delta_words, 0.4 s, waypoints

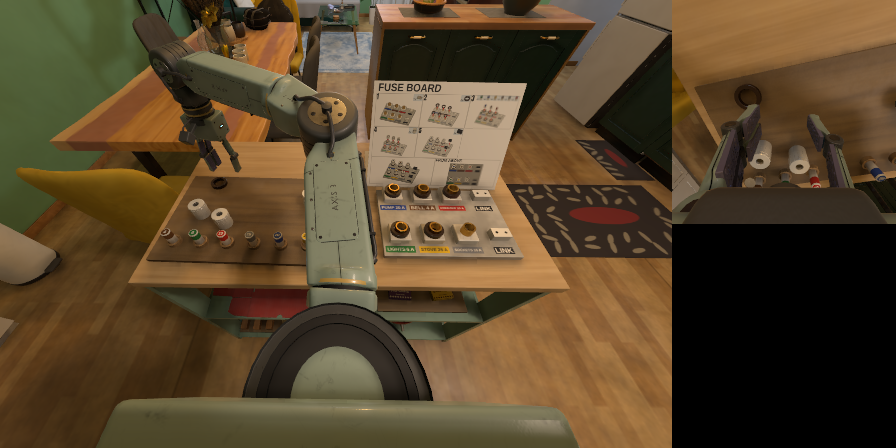R -319 422 529, 0 100 -1, 97 -1 -24, 60. Base. Head 1 53. Camera 537, 0 80 60, 100 0 0

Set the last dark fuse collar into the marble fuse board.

R left 59 down 15 away 21 tipaway 1 B500500500
